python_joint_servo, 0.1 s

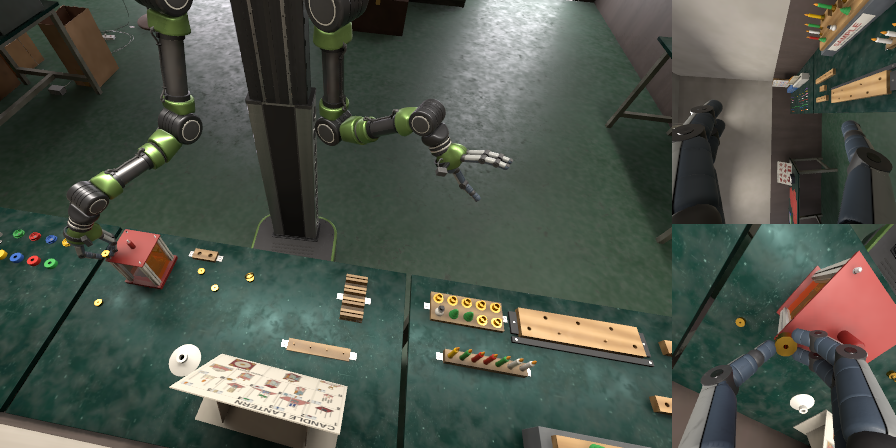R joints 27 9 83 -15 -54 -156, 521 -467 199, 0 0 -100, -70 72 0, 16, tips 0 -17 145, 12 17 147, -12 16 146. L joints 60 -5 132 -1 -85 0, 339 663 512, 49 86 -14, -8 -12 -99, 126, tips 0 75 145, 12 -74 147, -12 -74 147. Torso joints 833. Base. Camera 1005 312 1176, -58 -4 -81, -11 99 3
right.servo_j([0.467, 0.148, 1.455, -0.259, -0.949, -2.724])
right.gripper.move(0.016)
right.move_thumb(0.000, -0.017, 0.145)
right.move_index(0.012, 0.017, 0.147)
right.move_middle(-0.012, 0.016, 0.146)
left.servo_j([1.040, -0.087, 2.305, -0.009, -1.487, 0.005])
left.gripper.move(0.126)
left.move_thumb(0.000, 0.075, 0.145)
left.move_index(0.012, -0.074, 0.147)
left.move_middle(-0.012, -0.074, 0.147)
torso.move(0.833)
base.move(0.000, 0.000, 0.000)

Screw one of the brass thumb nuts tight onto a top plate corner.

right.servo_j([0.460, 0.147, 1.452, -0.265, -0.946, -2.714])
right.gripper.move(0.001)
right.move_thumb(0.000, -0.009, 0.143)
right.move_index(0.012, 0.009, 0.145)
right.move_middle(-0.012, 0.010, 0.144)
